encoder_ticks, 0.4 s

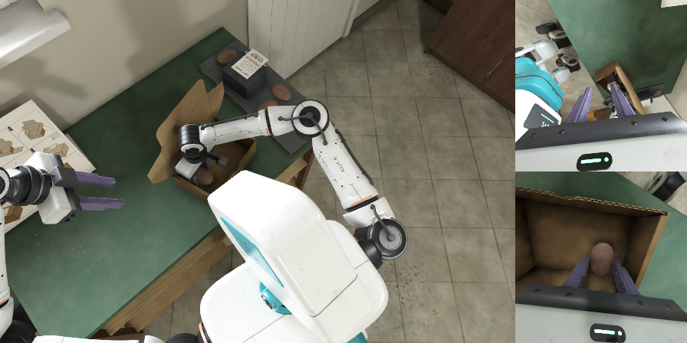R joints 101 6 -109 75 103 -72 38, 513 14 21, 7 4 -100, -47 88 0, 54. L joints 118 53 -79 85 129 -104 -42, 430 219 334, 0 -47 -88, 100 0 0, 45. Torso joints 207. Base. Camera 52 79 1052, 33 -21 -92, -51 -86 1
3201,2115,808,2905,3217,1223,2483,54,3395,2655,1144,3015,3515,861,1565,45,207,0,0,2048

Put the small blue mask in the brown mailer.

3197,2115,806,2907,3211,1229,2486,65,3395,2655,1144,3015,3515,861,1565,45,207,0,0,2048
